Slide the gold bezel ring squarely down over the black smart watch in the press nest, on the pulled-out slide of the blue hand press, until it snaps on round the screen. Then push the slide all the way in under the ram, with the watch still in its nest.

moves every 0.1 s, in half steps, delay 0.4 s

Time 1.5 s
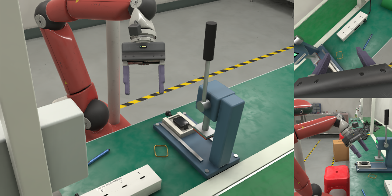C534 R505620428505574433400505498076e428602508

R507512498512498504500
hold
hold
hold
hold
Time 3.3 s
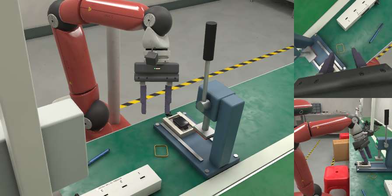C534 R512631424503589455400500494050e441597499

R504548491
R501532496
R498516499500500497500
hold
hold
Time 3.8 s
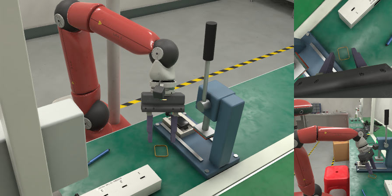C534 R517652418502589455400499495050e447596497

hold
hold
hold
R497504500500502500497
R497508500500502500496
R500510500
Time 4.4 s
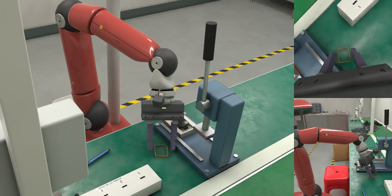C534 R517657417503589455400500495050e447596497

R500510500500500500497
hold
hold
R497500500500500500500
R497500500500500500497
hold
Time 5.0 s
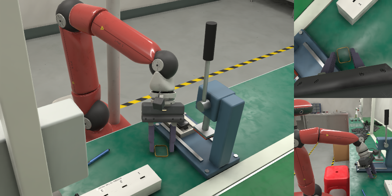C534 R517659417502589455400500496043e448596497

R498500499500500500497
hold
R498500499500500500497
hold
hold
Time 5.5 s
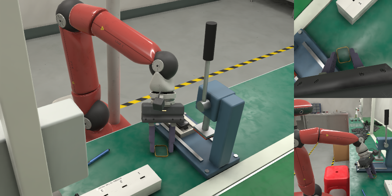C534 R517659417502589454400500496038e448596497

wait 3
R497484500500500500490
R495464504500500500490
R493442512500498500490
R494434521500494500500
R508444533500482500500
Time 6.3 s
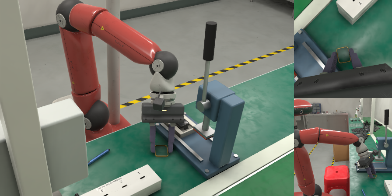C534 R517659417502589454400500496037e448596497

R523464542500472500500
R533484547500466500500
R537494545500464500500
R538500543502462501500
R538500543503464500500
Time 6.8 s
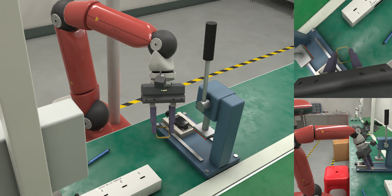C534 R518645423506589455401500487036e443596498

R533502539501466498500
R529504534501472498500
R519510524500480500500
R512514514500486500500
R505510506
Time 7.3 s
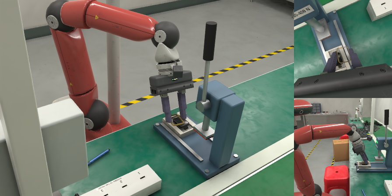C534 R528644435520589459410500456036e440597498

hold
hold
hold
R498504499
R498510499501502498500
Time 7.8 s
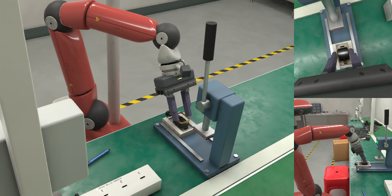C534 R532647439525589462417500444036e438597497

R498512499
R497510498
R497510498
R498510499
R498514499
R498518499
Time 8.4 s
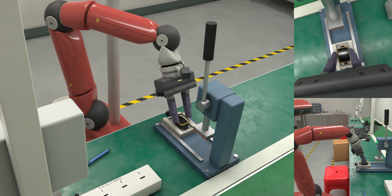C534 R533648439525589463417500445036e438597497

hold
hold
hold
hold
hold
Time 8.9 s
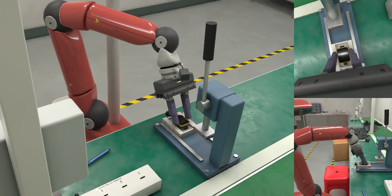C534 R533649439526589462417501444036e438597497

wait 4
R498510499
R498504499
R498498499
R498494499
R498494499
R498496499
hold
hold
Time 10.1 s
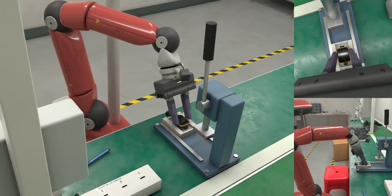C534 R533649439525589463417500445036e438597497

R498502499
R498506499
hold
R497502500500500500512
hold
R498500499
hold
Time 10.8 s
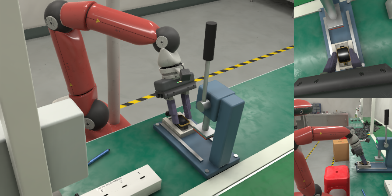C534 R533649439525589463417500445036e439597497

R497496500
R492486507498500499500
R488478516497500498500
R475482534497500498500e459510505
R462492551498500499460
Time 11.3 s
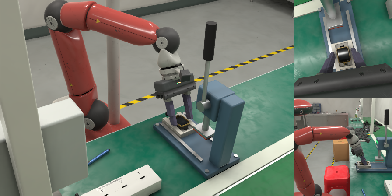C534 R533650439525589463417500445048e439597497

R457498561500500500460
R457504561500500500460
R465516551500500500466
R473528537
R487532518
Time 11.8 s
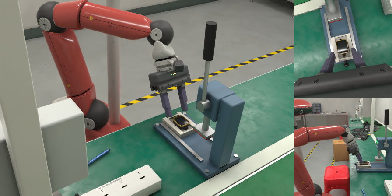C534 R528646446526588461417500444048e431599499

R495530504
R498518499
hold
hold
R504500491
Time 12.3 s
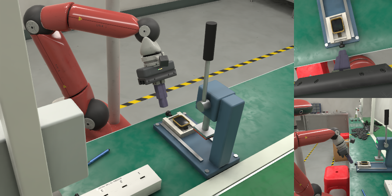C534 R520651458526588460417500445000e420604502

R510500483502500501500
R514500478
R516500475
R522500464
R529500454
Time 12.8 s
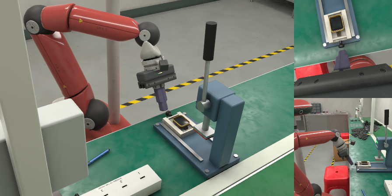C534 R521654457526588461417500445000e421603502

R533500449
R533500449
R530500453
R527500458
R520500470
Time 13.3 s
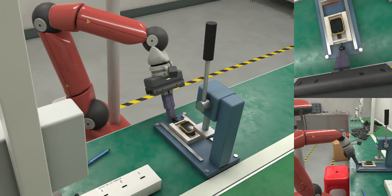C534 R527654448526589461417500445000e428600499

R513500480
R508500486
R507498488
R503498492
hold
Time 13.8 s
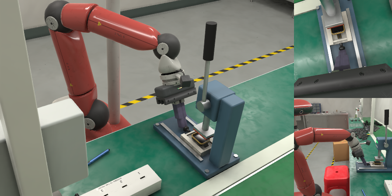C534 R534654438526589461417500445000e439597496

hold
R492494507
R483484520498500499540
R475464534498500499540
R471444538500500500540
R474434538500500500540
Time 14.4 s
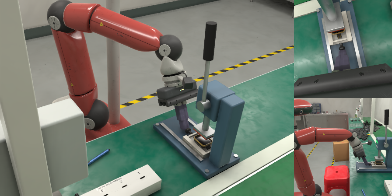C534 R535654436525589462417500445000e441597496

R475438534500500500540
R480450527500500500534
R487466518
R494484508
hold
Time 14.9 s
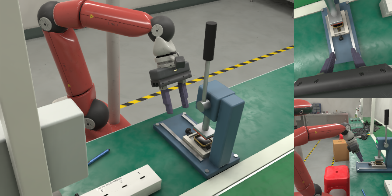C534 R529642445526588461417500445054e433599498

R498500499
hold
hold
hold
hold
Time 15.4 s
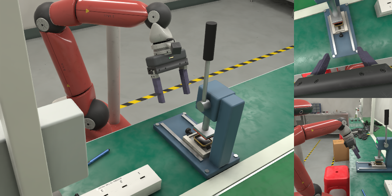C534 R527636448526588461417500445081e430600499

hold
hold
hold
hold
hold
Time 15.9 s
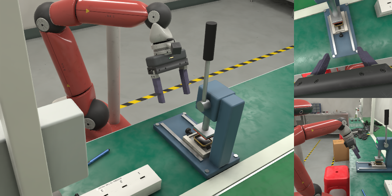C534 R527636448526588461417500445081e430600499

done
